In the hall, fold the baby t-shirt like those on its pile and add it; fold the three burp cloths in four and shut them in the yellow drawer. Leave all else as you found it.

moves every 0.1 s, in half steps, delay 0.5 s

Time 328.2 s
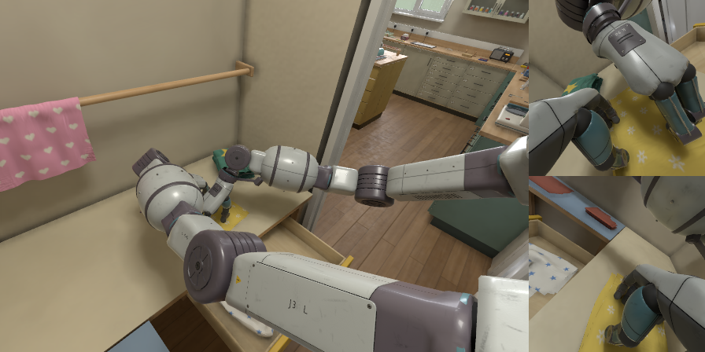C538 R478677403501600501431502427057t521519653i530597654m506596654e602623407 L456678423500600500431500427056t521481653i529403654m506403654e495603317

Rt500505501i500496500m500496501 Lt500494500i500505500m500505500
Rt500505500i500494499m500495500
Rt500506500i500494500m500495500 Lt500495500i500505500m500505500
Rt501506500i500495500m500495500 Lt500495500i500505500m500505500
Ri500495500m500495500 Li500505500m500505500
Rt500505500i500494500m500495500 Lt500495500i500505500m500505500
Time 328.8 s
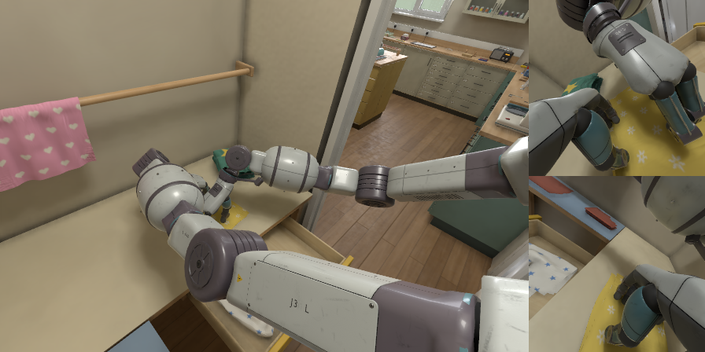C538 R478677403500600501431501427056t521520653i530596655m506596654e602623407 L456678423500600500431500427055t521480653i529404654m506404654e495603317

Rt500506500i500494500m500495500 Lt500495500i500505500m500505500
Rt500506499i500495500m500495500 Lt500495500i500505500m500505500
Rt501507499i500494500m500495500 Lt500495500i500505500m500505500
Rt501506500i500494500m500495500 Lt500494500i500505500m500505500
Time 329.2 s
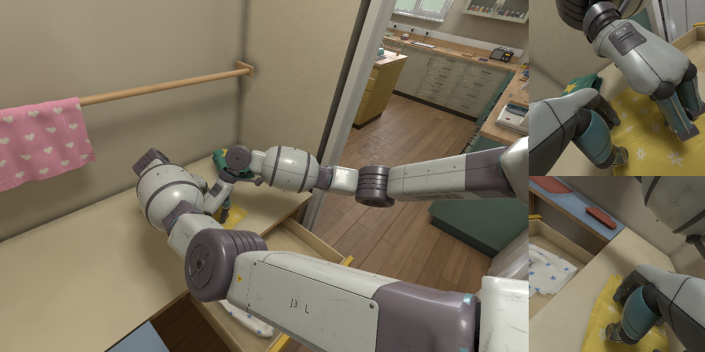C538 R478677403501600501431502427045t521525654i530590655m506590654e602623407 L456678423500600500431500427044t521475653i529411655m506411654e495603317

Ri500494500m500495500 Lt500494500i501505500m500505500
Rt500504500i500494500m500495500 L500506500t500494499i501505500m500505500
Rt500506500i500494500m500495500 Lt500494499i500505500m500505500
Rt500506500i500493500m500495500 Lt500494500i500505500m500505500
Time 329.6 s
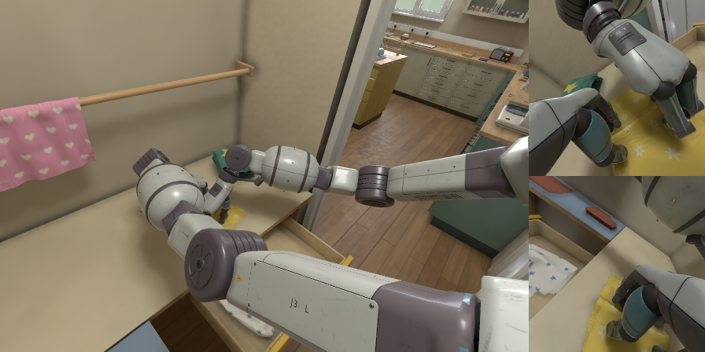C538 R478677403501600502431502427034t521529653i530584655m506583654e602623407 L456678423500600500431500427035t521472654i529416655m506417654e495603317

Rt500506500i500493500m500495500 Li500505500m500505500
Rt500507499i500493499m500495500 Lt500496500i500506500m500505500
Rt500507499i500492499m500495500 Lt500494500i500506500m500505500
Rt500507499i500492499m500495500 Lt500493500i500507500m500505500
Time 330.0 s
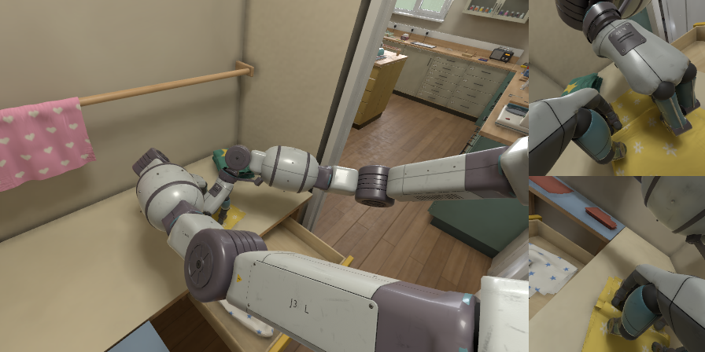C538 R478677403501600501431502427023t521534654i530577655m506577654e602623407 L456678423500600500431500427023t521466653i530422655m506423654e495603317

Rt500506500i500495500m500495500 Lt500494500i500507500m500505500
Rt500505500i500500499m500495500 Lt500493499i500507499m500505500
Rt500507500m500494500 Lt500492499i500502499m500506500
Rt500502499m500494499 Lt500496499m500506499
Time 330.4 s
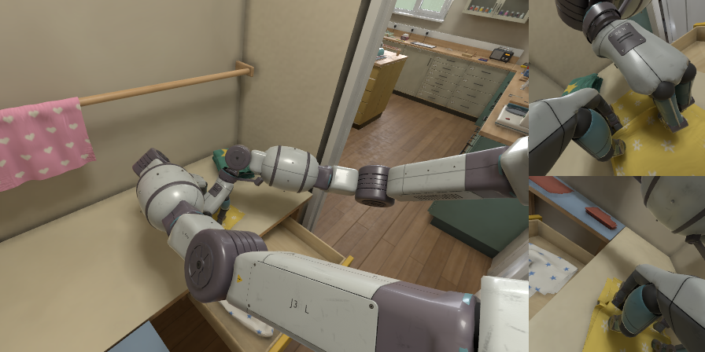C538 R478677403501600502431502427011t521539654i530570655m506571655e602623407 L456678423500600501431500427013t521462654i530427655m506429655e495603317

Rt501510497i499492498m500497498 Lt500490497i499509497m500503498
Rt503524491i499482494m500493495 Lt502475491i499520493m500507495
Rt505538484i499474489m501489493 Lt504462483i498528488m501511493
Rt506540482i499474488m501487493 Lt505459481i498528487m501513493
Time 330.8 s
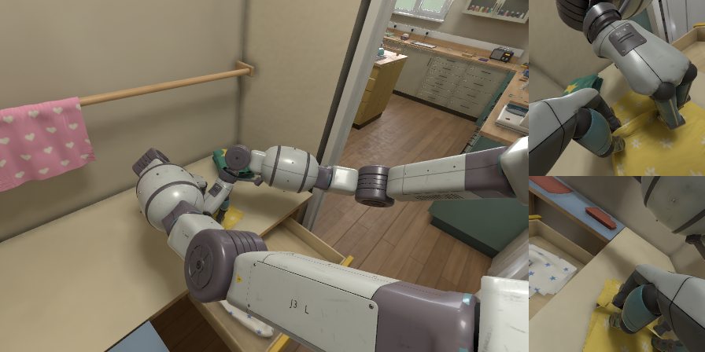C538 R478677403501600501431502427003t521543654i530568655m506566655e602623407 L456678424500600501431501427003t522457654i530432656m506434655e495603317

hold
hold
Rt506540481i500474487 Li497527487
hold
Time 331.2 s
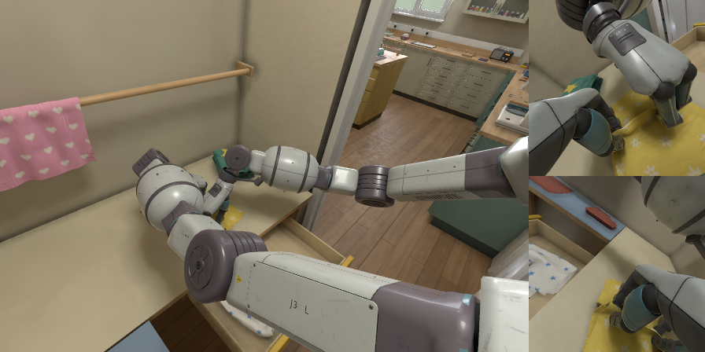C538 R478677403501600502431502427000t521545654i530565655m505565654e602623407 L456678423500600501431500427000t522456654i530435655m505436654e495603316

hold
Lt504459481
Lm502513494
hold
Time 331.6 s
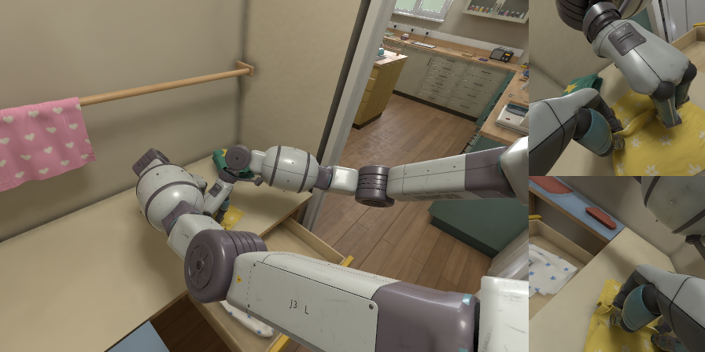C538 R478677403501600501431502427000t520545654i529565655m505564654e602623407 L456678423500600501431500427000t522455654i531436655m505436654e495603316

Li497527487
Rm502487493 Lt504458481i497528487
hold
hold
Lt505456480i497527486m503513493
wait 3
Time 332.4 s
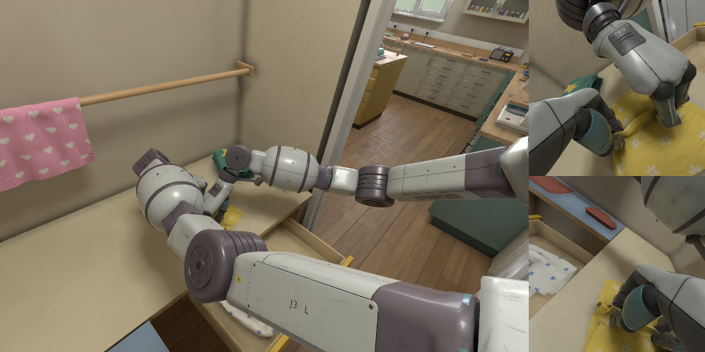C538 R478677403501600501431501427000t521546653i529565655m505564654e602623407 L456678423500600501431500427000t522456654i531437655m504438654e495603316

hold
R501502502 L500502500
R501498502 L500498500
R500492503 L499492498
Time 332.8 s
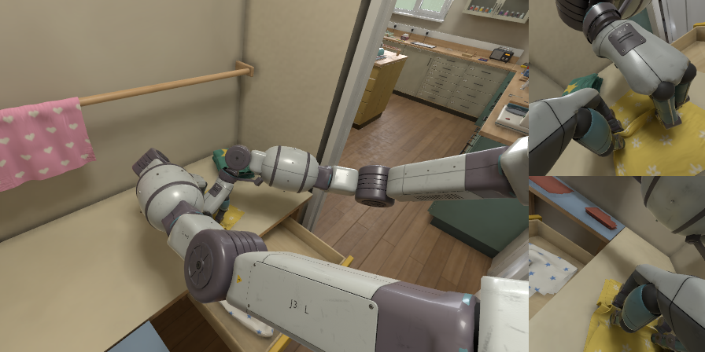C538 R478677403501600501431501427000t521546653i529565655m505564654e602623407 L456678423500600501431500427000t522456654i531437655m504437654e495603317

R500486503 L499484498
R500480500 L500478500
R503476497 L502476499
R503472497 L503472497
R502468499 L503470497499500498500
R502466496 L502468499
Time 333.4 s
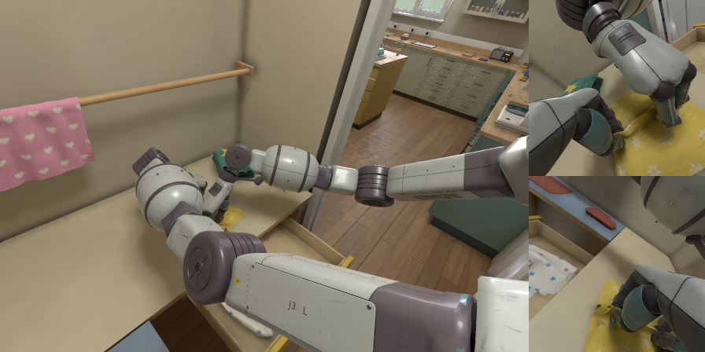C538 R478676403501600502431502427000t520547653i529565655m505563654e602623407 L456677423500600500431500427000t522456654i531436655m504437655e494604315

R503466497 L502466499
R504466499497500500500 L503464497
R504464499 L504464499e488498486
R506462498 L506464498e487496488
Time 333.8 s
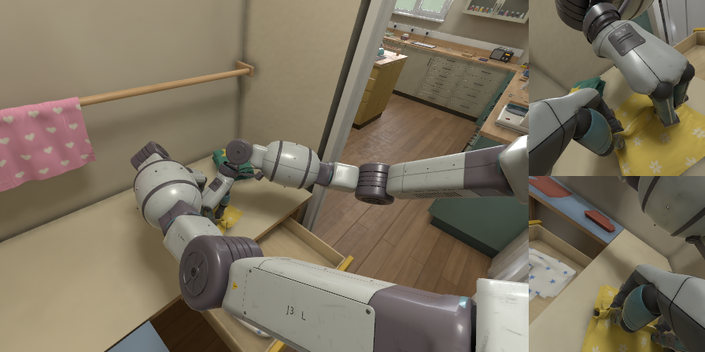C538 R478670403501600502431502427000t520547653i529565655m505563654e602622409 L456670423500600500431500427000t522456654i531436655m504437655e493604313

R506464498 L505464496
R507464499 L505464496
R509466498498500501500 L507464496
R510466496 L510468496
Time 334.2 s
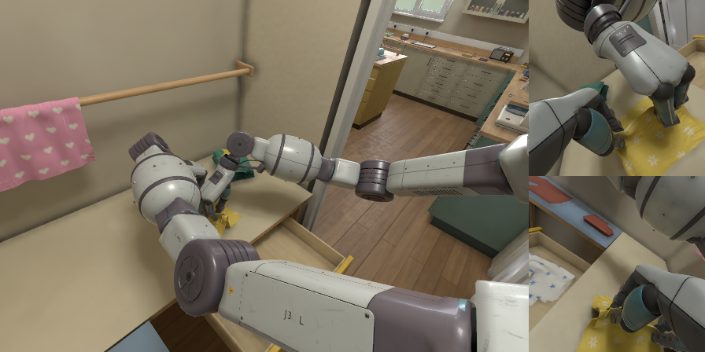C538 R479662403501600501431501427000t520547653i529565655m505563654e602620411 L457662423500600500432500427000t522456654i531436655m504437655e491604311

R510466496 L510466496
R512468495 L512468495
R515472492 L512472492
R515476490 L513476491
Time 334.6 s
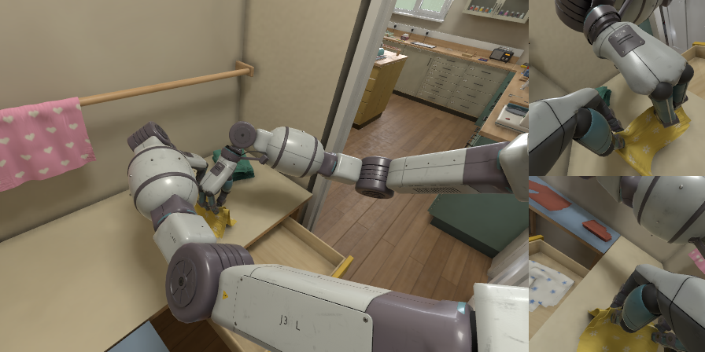C538 R480654402500600501431501427000t520547653i529565655m505563654e603618413 L458654422500600500432500427000t522456654i531436655m504437655e489603308

R513480491 L513478491
R513482491 L512482492
R513486494 L510486494
R509490495 L510490496
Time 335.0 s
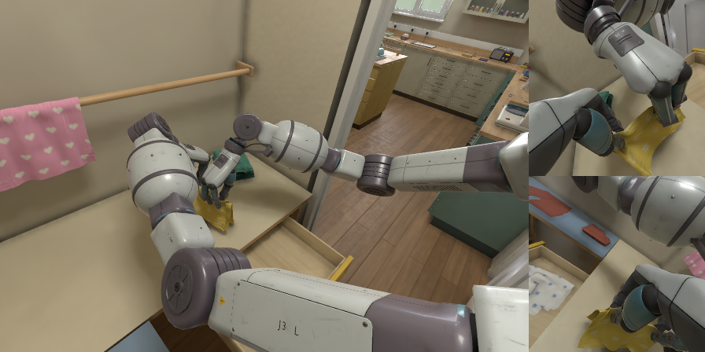C538 R482647401500600501431500427000t520547653i529565655m505563654e605617415 L460647422500600500432500427000t522456654i531436655m504437655e488604306

R507494496 L507492496
hold
hold
R500500500
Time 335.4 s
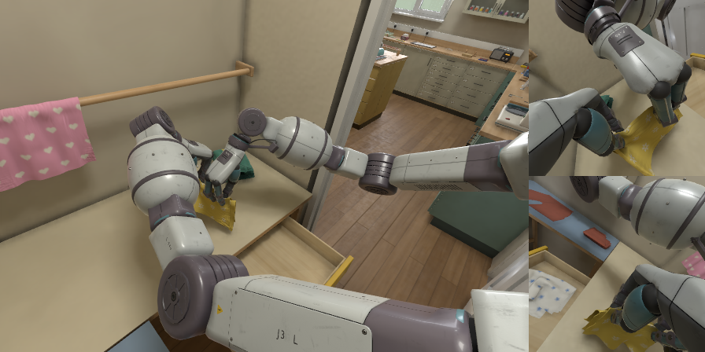C538 R485642400500600501431500427000t520547653i529565655m505563654e607617416 L463643420500600500432500427000t522456654i531436655m504437655e488605304

hold
L501500502
R503500497 L504500499
R507500496 L507500496
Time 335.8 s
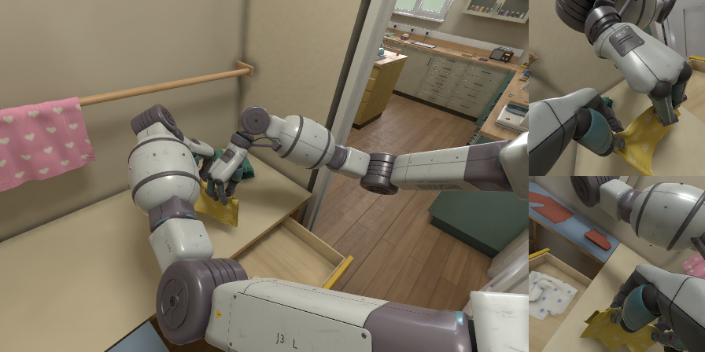C538 R486641399500600501431500427000t520547653i529565655m505563654e608617416 L464641419500600500432500427000t522456654i531436655m504437655e488606303

R512502492 L512500492
R516502491e517502507 L515502490
R521500487 L519502486
R522500486 L522500486
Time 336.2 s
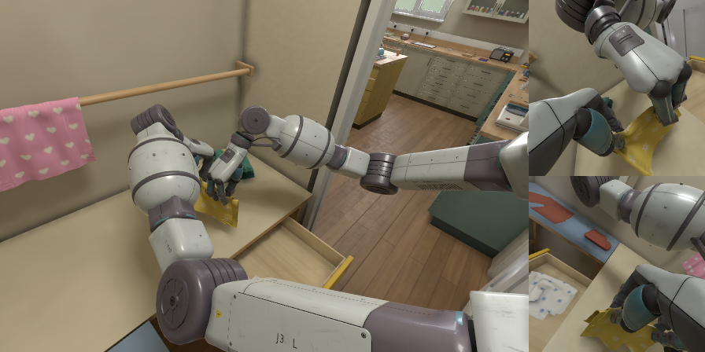C538 R486641399500600500431500427000t520547653i529565655m505563654e608617416 L464641419501600500432500427000t522456654i531436655m504437655e488606303

R527500482 L527498485
R530500482 L530502482
R534502478 L534504478
R536502477 L536500477
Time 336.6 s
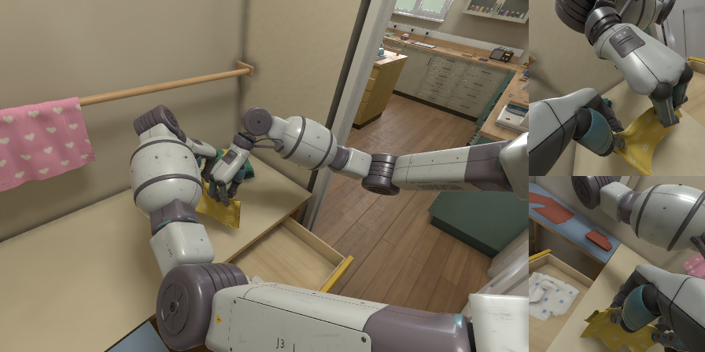C538 R489641397500600501431500427000t520547653i529565655m505563654e611618417 L467641417500600500432500427000t522456654i531436655m504437655e488609300

R539502474499500498500 L539502474
R540502473 L540502473
R540502470 L542504472
R540500470 L542502472
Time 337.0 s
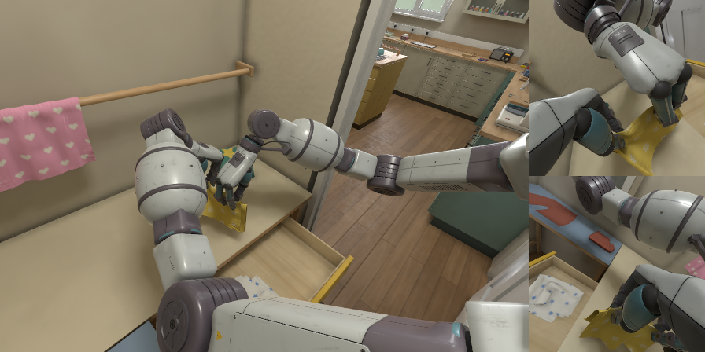C538 R495641394500600501431500427000t520547653i529565655m505563654e617620417 L473641414500600500432500427000t522456654i531436655m504437655e489613295

R540502470 L539502471
R537502470 L537502470
R537504470 L537502470
R537502470 L539502469
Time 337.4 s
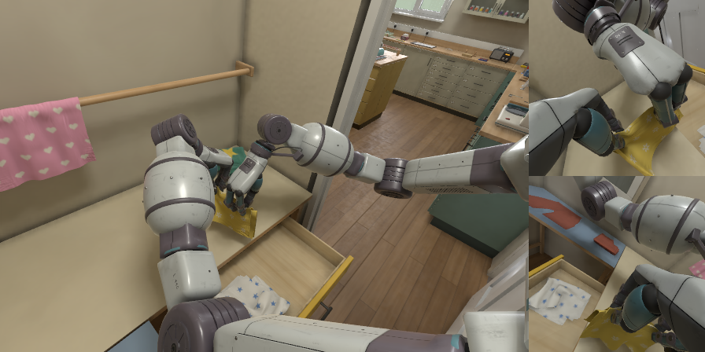C538 R503641388500600501431500427000t520547653i529565655m505563654e624622417 L481642408500600501432501427000t522456654i531436655m504437655e491619289

R538504467 L538504467
R539506466 L539506466
R541508464 L539508466
R541510464 L541510464
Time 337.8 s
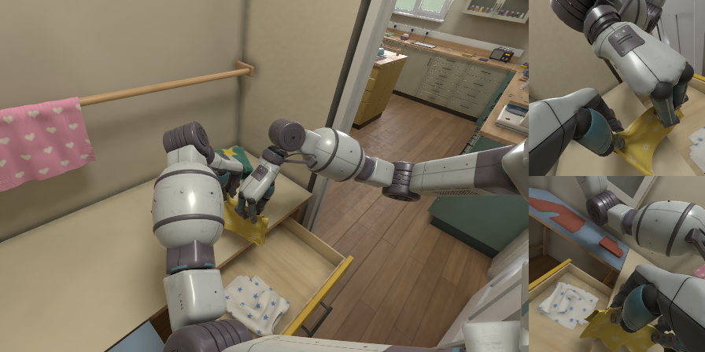C538 R511642382500600501431500427000t520547653i529565655m505563654e631624416 L489642402500600501432501427000t522456654i531436655m504437655e493623282

R539512466 L539512466
R539514466 L540514467
R529510475 L527510476498502501500
L512506489
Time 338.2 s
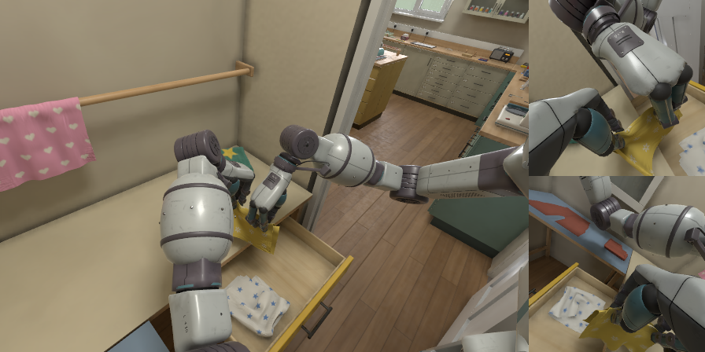C538 R519643375500600501431500427000t520547653i529565655m505563654e638626415 L497643395500600501432501427000t522456654i531436655m504437655e495628275

hold
R498502501
L498502501499500498500
hold
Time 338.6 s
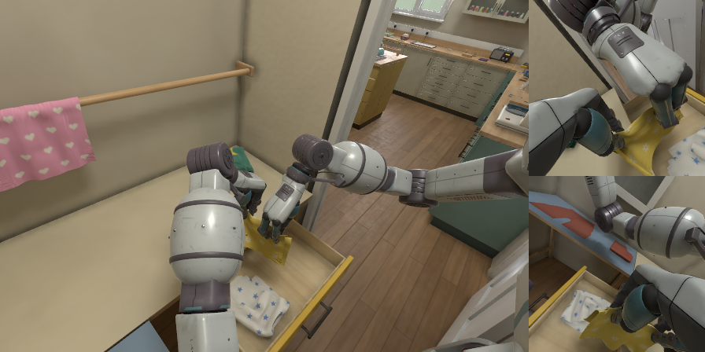C538 R528645367500600500431500427000t520547653i529565655m505563654e645627413 L506645388500600501432501427000t522456654i531436655m504437655e498631268

R503500497 L503500497
R514508488 L514506488
R526516478e527510485 L526514478
R532520472e532512482 L532520472
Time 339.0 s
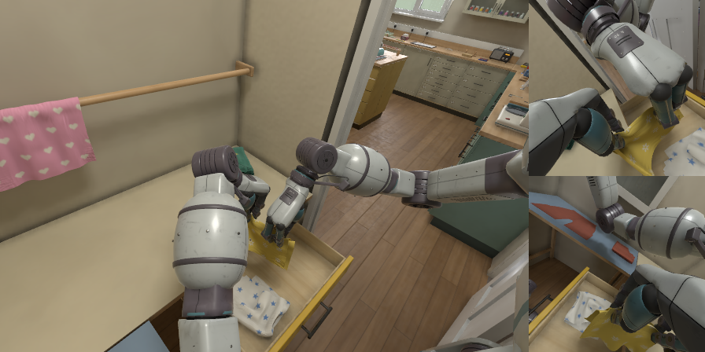C538 R528645367500600500431500427000t520547653i529565655m505563654e646627413 L506646388500600500431500427000t522456654i531436655m504437655e498631268

R529518475 L529518475
R524524479 L524524479
R520530483 L520528483
R519534486 L518536484
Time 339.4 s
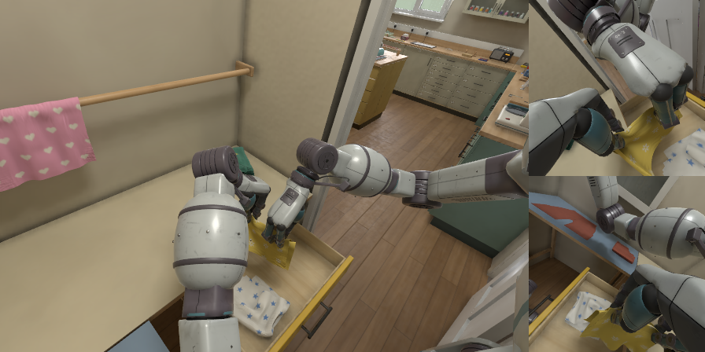C538 R530647365500600500431500427000t520547653i529565655m505563654e648628412 L508646386500600500431500427000t522456654i531436655m504437655e499632265

R517538486 L517538486
R515538487 L515536487
R512538489 L512536489
R509534492 L509534492
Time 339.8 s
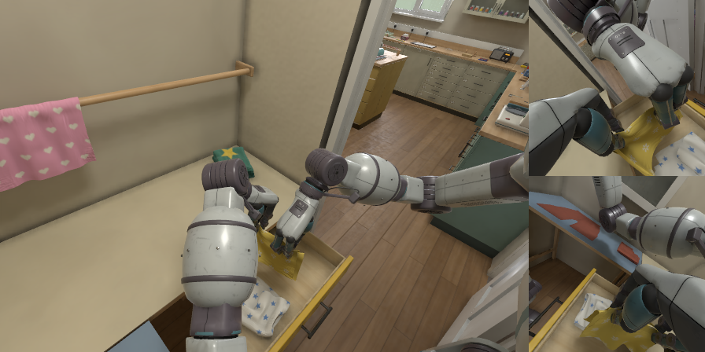C538 R536651360500600500431500427000t520547653i529565655m505563654e654630409 L514651381500600500431500427000t522456654i531436655m504437655e502635260

R508532493 L508534493
R506528498 L505528496
R506524498 L503524497
R503518497 L503518497e512508495
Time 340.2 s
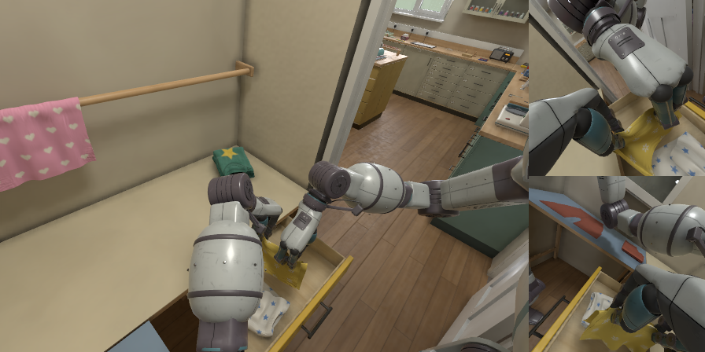C538 R539659357500600500431500427000t520547653i529565655m505563654e659632407 L517659378500600500431500427000t522456654i531436655m504437655e505637255

R503514497 L503514497
R502508499 L502508499
hold
hold
